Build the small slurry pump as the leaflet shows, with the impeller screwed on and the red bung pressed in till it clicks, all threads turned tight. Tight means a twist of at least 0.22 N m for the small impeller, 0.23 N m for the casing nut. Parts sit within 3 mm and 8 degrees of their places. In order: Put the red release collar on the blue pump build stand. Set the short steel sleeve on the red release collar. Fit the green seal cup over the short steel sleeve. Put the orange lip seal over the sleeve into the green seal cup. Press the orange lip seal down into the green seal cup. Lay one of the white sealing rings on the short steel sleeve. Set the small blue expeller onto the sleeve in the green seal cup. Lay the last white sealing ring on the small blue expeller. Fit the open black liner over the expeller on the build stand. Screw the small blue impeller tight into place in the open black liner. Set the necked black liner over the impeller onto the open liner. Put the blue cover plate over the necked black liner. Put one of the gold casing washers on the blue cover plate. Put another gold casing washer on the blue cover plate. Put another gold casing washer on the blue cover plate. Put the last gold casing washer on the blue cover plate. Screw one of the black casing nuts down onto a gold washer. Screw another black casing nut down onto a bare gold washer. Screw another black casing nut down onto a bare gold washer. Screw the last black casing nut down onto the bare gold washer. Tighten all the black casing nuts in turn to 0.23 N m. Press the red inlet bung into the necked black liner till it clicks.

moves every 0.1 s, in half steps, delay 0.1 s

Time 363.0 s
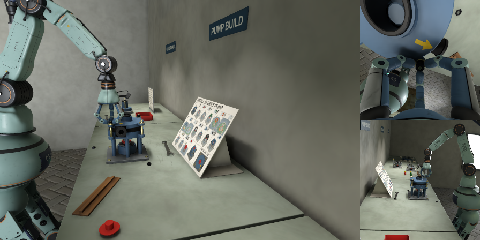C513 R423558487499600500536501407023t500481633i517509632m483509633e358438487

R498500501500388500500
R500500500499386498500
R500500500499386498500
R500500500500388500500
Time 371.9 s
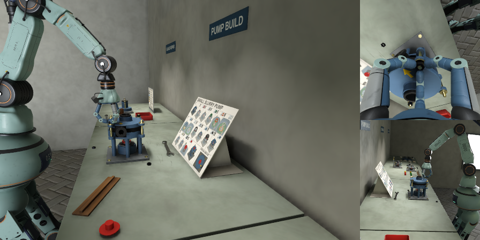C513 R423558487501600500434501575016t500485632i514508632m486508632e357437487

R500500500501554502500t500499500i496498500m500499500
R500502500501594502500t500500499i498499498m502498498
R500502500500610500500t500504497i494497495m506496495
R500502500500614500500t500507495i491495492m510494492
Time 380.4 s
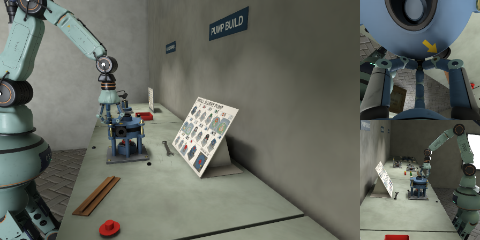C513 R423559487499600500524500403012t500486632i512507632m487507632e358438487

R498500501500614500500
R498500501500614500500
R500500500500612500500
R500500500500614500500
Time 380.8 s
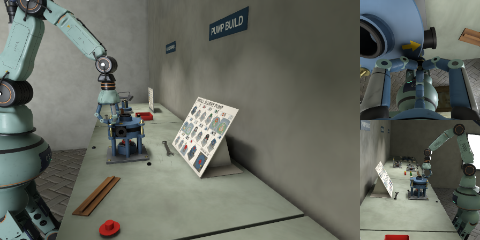C513 R423559487500600500442500419012t500486632i512507632m487507632e358438487

R500500500500614500500
R500500500500606500500
R500500500500566500500
hold
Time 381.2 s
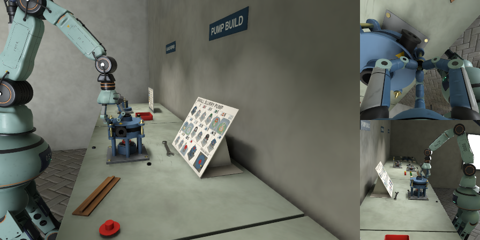C513 R423559487500600500403500476012t500486632i512507632m487506632e358438487

R500500500500504500500t500505497i494494495m509496494
Rt500503498i495495496m507497496
hold
Ri496497497m505498497
R501500502500496500500t500501499i499499499m502499499
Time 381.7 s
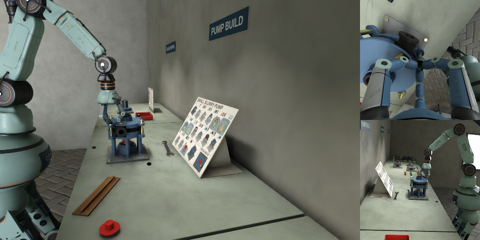C513 R423559487501600500402501478012t500486632i512507632m487506632e358438487

R501500502500494500500t500499500i501501500m499501500
R500500500500492500500t500497500i503502500m497502500
R500500500500482500500t500496500i503502500m496502500
R500500500500444500500
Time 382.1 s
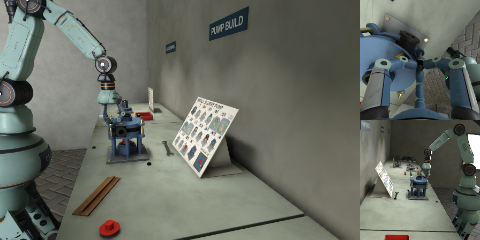C513 R423559487501600500404501473016t500484632i514508632m486508632e357438487

R500500500500406500500i502501500
R500502500500390500500m499501500
R500502500500386500500t500499501
R500500500500386500500
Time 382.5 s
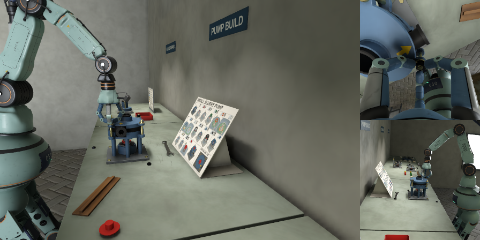C513 R423559487500600501443500418021t500482632i516510632m483509632e358438487

R500498500500388500500i501500501
R500500500499386498500
R500500500499386498500
R500500500500384500500
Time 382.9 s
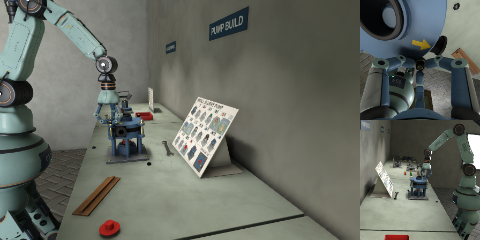C513 R423559487500600500526500403023t500481633i517510633m483509632e358438487

R500500500500386500500
R500500500500388500500
R500500500500386500500
R500500500499388498500
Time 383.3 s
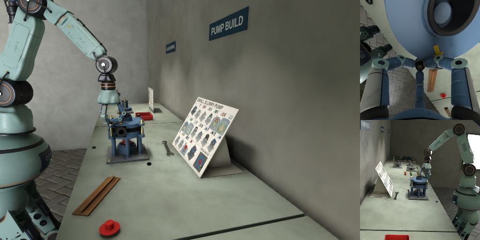C513 R423559487499600500590501456023t500481633i517510633m483509632e358438487

R500500500499386498500
R500500500498388501500
R500500500498386501500
R500500500500386500500
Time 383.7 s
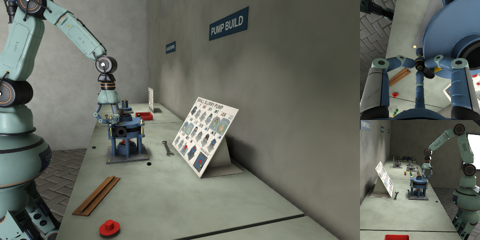C513 R423559487500600499592501540023t500481633i517510633m483509632e358438487

R500500500500388500500
R500500500499388498500
R500500500499386498500
R500500500500386500500
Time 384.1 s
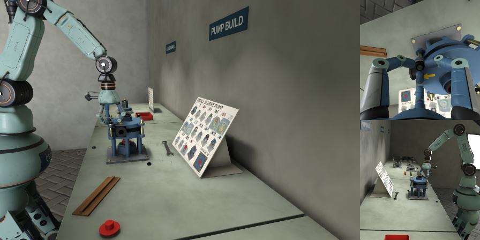C513 R423559487500600499540500592023t500481633i517510633m483509632e358438487

R500500500500386500500
R500500500500386500500
R500500500497392499500
R500500500499432498500
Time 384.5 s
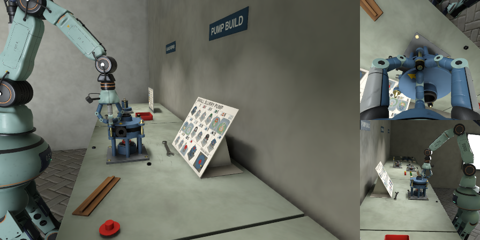C513 R423559487500600500448500585023t500481633i517510633m483509632e358438487

R500500500500476500500
hold
hold
R500500500500502500500t500505500i495497500m504498501
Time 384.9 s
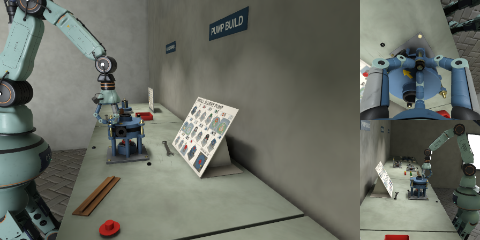C513 R423559487500600500432500573023t500481633i517510633m483509632e358438487

R500500500500506500500
R500500500500510500500t500505500m504498500
R500500500500518500500t500504500i495498500m505497500
R500500500500556500500t500501499i497498498m503499498
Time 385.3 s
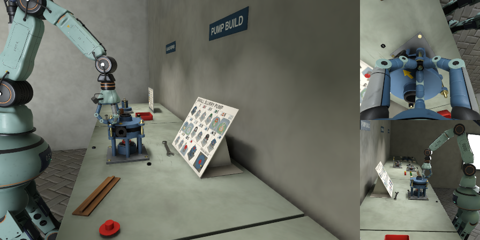C513 R423559487500600500436500577015t500485633i513507633m486508633e358438487

R500500500500594500500t500503496i493496494m506496495
R500502500500610500500t500506495i489494491m509494492
R500502500500614500500t500507495i489494491m510494492
R500500500503614501500
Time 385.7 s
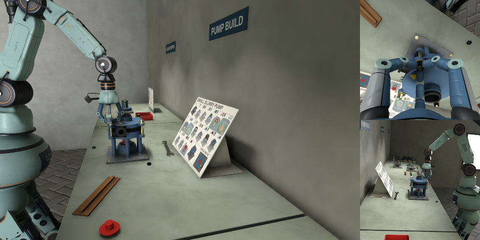C513 R423559487501600499499501600012t500486631i512507632m487507632e358438487

R500500500503616501500
R500500500500614500500i490494493
R500500500500616500500
R500500500501616502500
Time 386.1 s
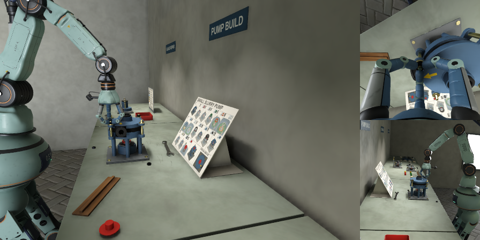C513 R423559487500600499568501573012t500486631i512507632m487506632e358438487

R500500500501614502500
R500500500500614500500
R500500500502614499500
R500500500502614499500
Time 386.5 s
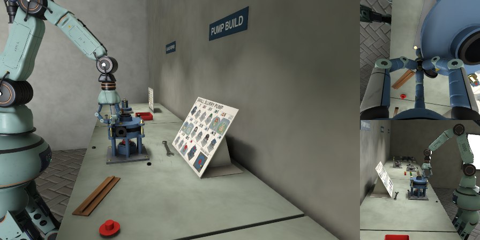C513 R423559488499600499599501485012t500486631i512507632m487506632e358438487

R500500500500616500500
R500500500500616500500
R500500500500614500500
R500500500500612500500
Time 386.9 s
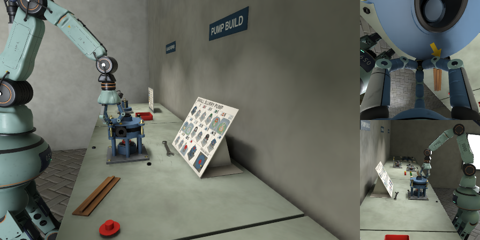C513 R423559487500600500552500415012t500486632i512507632m487507632e358438487

R500500500500606500500t500505497i492495494m508496495
R500500500502566499500t500504498i493496495m507497496
R500500500502522499500
R500500500500504500500t500505497i490496494m507494495
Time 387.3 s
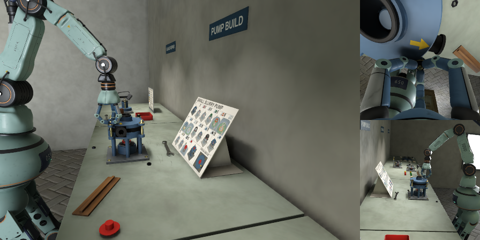C513 R423559487500600501494501400013t500485632i514506633m488508632e358438487

Rt500506496i489496493m508493494
Rt500507496i488496492m509493493
Rt500509494i485494489m512491490
Rt500516488i477490479m520486481
R500500500500502500500t500521483i471486470m525483472
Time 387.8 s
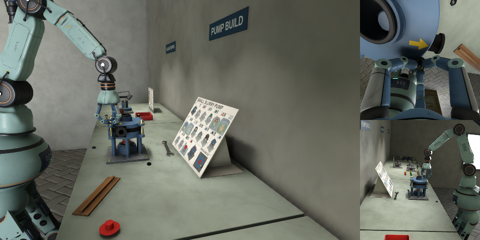C513 R423559487500600500493500400013t500486632i514506633m488508632e358438487

R500500500500514500500m526483471
R498500501500526500500
R498500501500530500500
R498500501501530502500t500520483
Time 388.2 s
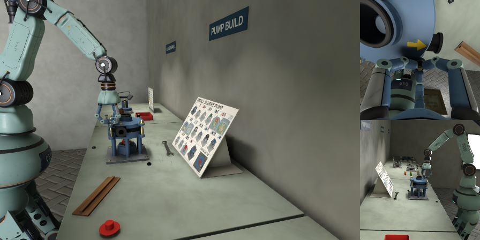C513 R423559487500600501481501402012t500487632i511507632m487506632e358438487

R498500501501530502500
R498500501500530500500
R498500501500524500500
R498500501500516500500
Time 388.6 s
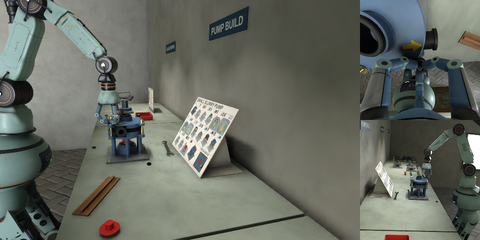C513 R423559487500600501462501408012t500487632i511507632m487507632e358438487

R498500501500512500500
R498500501500512500500
R500500500500498500500
hold
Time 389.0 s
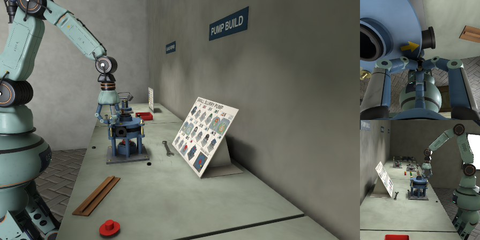C513 R423559487500600501455501411012t500487632i511507632m487507632e358438487

hold
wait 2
Rt500513490i482489484m519490484
Rt500502499i496498498m504498498
Rt500498500i501501500m499501500
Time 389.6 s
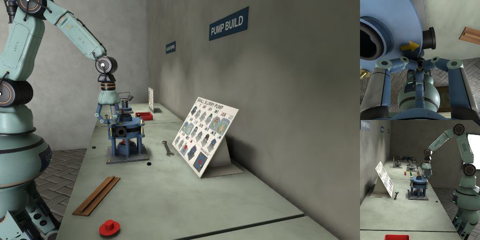C513 R423559487500600501458501409012t500486632i511507632m487506632e358438487

Rt500496500i503502500m497502500
Rt500492500i508505500m493504500
Rt500491501i509505500m493505500
Rt500495500i506503500m496503500
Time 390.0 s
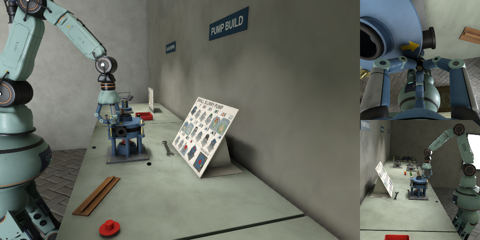C513 R423559487500600501458501409022t500481632i516510632m483509632e358438487

Rt500498500
hold
hold
R500496500
R500490500m501500500
